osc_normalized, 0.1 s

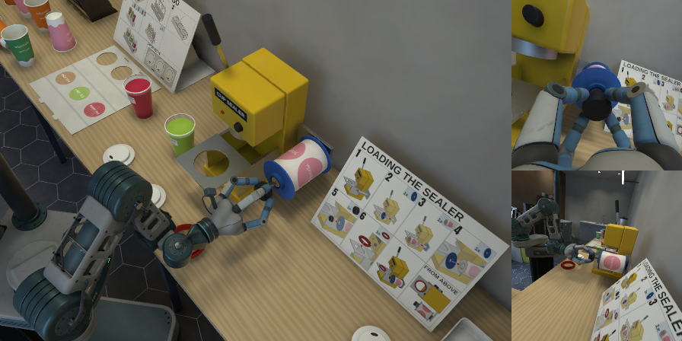R 551 272 170, 66 75 0, 67 -59 -44, 43, tips 0 -31 156, 31 0 156, 0 31 157, -31 0 157. Base. Camera 624 -417 1150, -8 61 -79, 99 14 1

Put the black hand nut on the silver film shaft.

[0.011, 0.015, 0.000, 0.004, -0.002, 0.003, 0.64, 0.000, 0.000, 0.000, 0.000, 0.000, 0.000, 0.000, 0.000, 0.000, 0.000, 0.000, 0.000, 0.000, 0.000, 0.000]
